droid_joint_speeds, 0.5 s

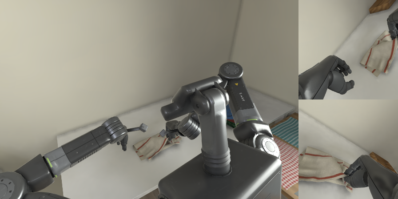R joints 139 32 -116 144 59 -91 131, 436 -127 62, 20 0 -98, 94 -29 19, 0, tips 13 42 124, 22 51 126, 3 49 125, -12 47 122, -27 49 109. L joints 129 48 -96 129 73 -68 63, 477 99 113, 4 -2 -100, -91 41 -5, 20, tips 15 -29 124, 21 -64 125, 4 -65 125, -12 -64 122, -28 -67 109. Torso joints 115. Base. Camera -58 285 675, 73 -45 -51, -55 -84 -5

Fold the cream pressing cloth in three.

[0.04, 0.18, -0.02, 0.00, -0.03, 0.26, -0.43, 1.00, 0.000, 0.000, 0.000, 0.000, 0.000, 0.000, 0.000, 0.000, 0.000, 0.000, 0.000, 0.000, 0.000, 0.000, 0.000, 0.00, 0.00, 0.00, 0.00, 0.00, 0.00, 0.00, 0.78, 0.000, 0.000, 0.000, 0.000, 0.000, 0.000, 0.000, 0.000, 0.000, 0.000, 0.000, 0.000, 0.000, 0.000, 0.000, 0.001, 0.000, 0.000, 0.000]
